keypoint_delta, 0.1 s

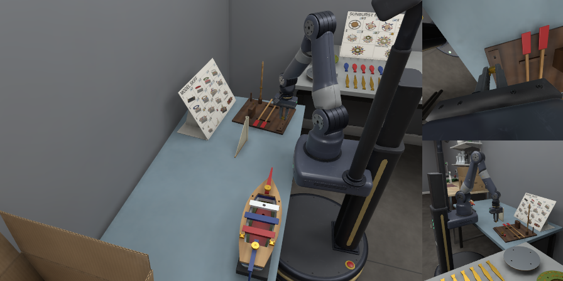R 339 951 1325, 0 100 1, -90 0 44, 15. Base. Camera 1788, -3 64 77, 100 4 0

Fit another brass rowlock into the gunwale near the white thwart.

R478489445487500504514501491
